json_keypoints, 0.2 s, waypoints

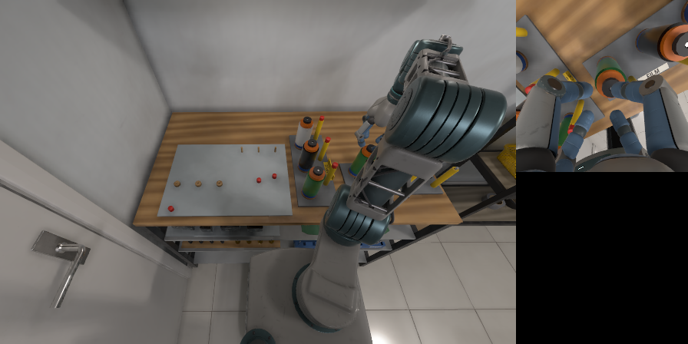R 494 -194 193, 0 -1 -100, -97 -26 0, 41, tips 0 -30 157, 30 0 157, 0 30 158, -30 0 157. Base. Head 2 55. Camera 12 165 686, 57 2 -82, 3 -100 0
{"arm": {"points": [494.2, -193.0, 312.7, 523.9, -185.7, 192.7, 464.9, -201.4, 192.7], "thumb": [0.0, -30.3, 157.3], "index": [30.5, 0.0, 156.9], "middle": [0.0, 29.7, 157.7], "ring": [-29.9, 0.0, 157.1]}, "base": [0.0, 0.0, 0.000], "head": [0.033, 0.960]}

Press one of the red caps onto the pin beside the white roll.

{"arm": {"points": [485.8, -104.6, 327.3, 511.4, -88.2, 207.2, 459.5, -121.4, 207.4], "thumb": [0.0, -30.3, 157.4], "index": [30.1, 0.0, 156.8], "middle": [0.0, 29.9, 157.7], "ring": [-30.0, 0.0, 157.1]}, "base": [-0.2, 0.0, 0.000]}
